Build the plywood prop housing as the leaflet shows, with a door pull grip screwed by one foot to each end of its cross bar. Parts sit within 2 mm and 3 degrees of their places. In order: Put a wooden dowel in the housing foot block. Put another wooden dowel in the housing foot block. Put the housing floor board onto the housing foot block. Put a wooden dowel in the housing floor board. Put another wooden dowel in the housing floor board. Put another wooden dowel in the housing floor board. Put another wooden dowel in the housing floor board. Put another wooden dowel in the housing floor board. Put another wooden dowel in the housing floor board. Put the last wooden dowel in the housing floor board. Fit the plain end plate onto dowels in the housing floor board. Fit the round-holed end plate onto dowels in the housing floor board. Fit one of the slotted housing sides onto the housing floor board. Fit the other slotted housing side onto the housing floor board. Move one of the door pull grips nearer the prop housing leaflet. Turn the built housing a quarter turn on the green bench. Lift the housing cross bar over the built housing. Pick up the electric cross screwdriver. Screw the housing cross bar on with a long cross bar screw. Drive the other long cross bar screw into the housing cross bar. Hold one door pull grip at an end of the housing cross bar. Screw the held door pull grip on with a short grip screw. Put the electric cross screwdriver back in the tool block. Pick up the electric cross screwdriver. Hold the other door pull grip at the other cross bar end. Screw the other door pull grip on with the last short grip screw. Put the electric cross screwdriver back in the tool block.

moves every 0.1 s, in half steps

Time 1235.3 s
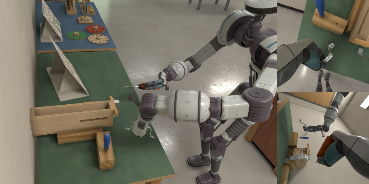C536 R539719563409515462525447419035t526530654i530587655m505585654e642748699 L535733492526563573527423557002t522453653i529431655m507431654e642648451

L503414507511504537500e574482456
L503428507510504535500e569492463
L503436505511502537500e566498466
L503446505513502536500
L503462507513504536500
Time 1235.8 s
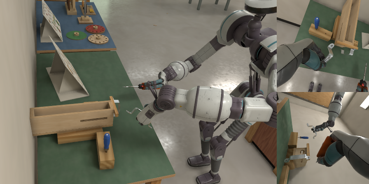C536 R539719563408515462525447419035t526530654i530587655m505585654e642748699 L535712495506562578556433549002t522453653i529431655m507431654e660646441

L502474508511504537500
L500482509511502537500
L501496511511502537500
L499508512511504537500
L500524513511504537500
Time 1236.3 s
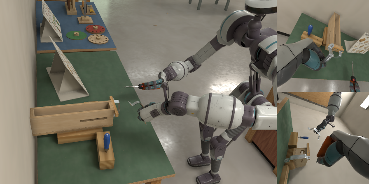C536 R539719563408515462525447419035t526530654i530587655m505585654e642748699 L534708498491554583577451541002t522453653i529431655m507431654e672652437

L496534515511502537500e531538494
L495548518511502537500e523546498
L494558520511502537500e515560504
L495564518508502531500e508564507
L494558514508500525500
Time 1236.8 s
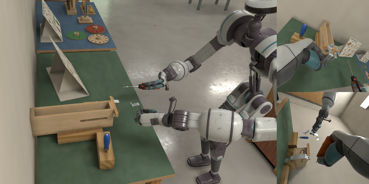C536 R539719563408515462525447419035t526530654i530587655m505585654e642748699 L533719503478543588590474535002t522453653i529431655m507431654e677664437

L494556514508500521500
L494558514508500521500
L494558514506502522500e509600527
L492560515506502522500e507598532
L490558516507500519500e505598538
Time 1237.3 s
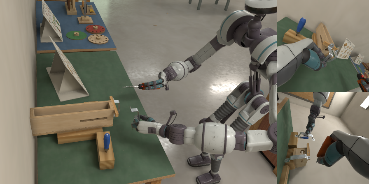C536 R539719563408515462525447419035t526530654i530587655m505585654e642748699 L530733507473534590594489532002t522453653i529431655m507431654e678686442

L487558515507500519500
L486556513505500520500
L488540508506500517500e507600556
L492522502505500511500t503477491m499508496e505568542
L496508500503500505500e503540525
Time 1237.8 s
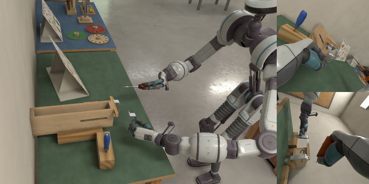C536 R539719563408515462525447419035t526530654i530587655m505585654e642748699 L527744509469525592595501532002t522453653i529431655m507431654e679710454

Le503524516
Rt501528492 L499502503501500502500
hold
L501502502
hold
